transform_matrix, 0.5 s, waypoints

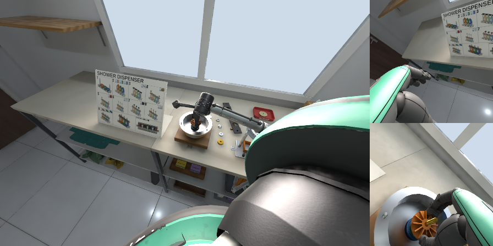R 428 -340 101, 3 -2 -100, 78 -63 3, 38, tips 15 19 124, 23 72 125, 7 73 125, -10 43 56, -22 41 51. L 380 196 391, 0 0 -100, -100 0 0, 96, tips 15 12 123, 21 -106 124, 4 -106 125, -13 -107 122, -28 -104 102. Base. Head -32 45. Camera 82 -43 555, 58 -37 -72, -53 -85 2
right matrix: 0.630 0.776 0.026 0.428 0.777 -0.630 -0.018 -0.340 0.002 0.032 -1.000 0.101; gripper: 0.038; thumb: 0.015 0.019 0.124; index: 0.023 0.072 0.125; middle: 0.007 0.073 0.125; ring: -0.010 0.043 0.056; little: -0.022 0.041 0.051
left matrix: 0.000 -1.000 0.000 0.380 -1.000 0.000 0.000 0.196 0.000 0.000 -1.000 0.391; gripper: 0.096; thumb: 0.015 0.012 0.123; index: 0.021 -0.106 0.124; middle: 0.004 -0.106 0.125; ring: -0.013 -0.107 0.122; little: -0.028 -0.104 0.102
base: 0.000 0.000 0.000
head: -0.557 0.785

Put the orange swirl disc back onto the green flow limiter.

right matrix: 0.630 0.776 0.027 0.428 0.777 -0.630 -0.018 -0.340 0.003 0.032 -0.999 0.079; gripper: 0.024; thumb: 0.016 0.030 0.123; index: 0.023 0.067 0.124; middle: 0.006 0.067 0.124; ring: -0.010 0.042 0.056; little: -0.021 0.041 0.052
left matrix: 0.000 -1.000 -0.001 0.380 -1.000 0.000 0.000 0.196 0.000 0.001 -1.000 0.391
base: -0.001 0.000 0.001
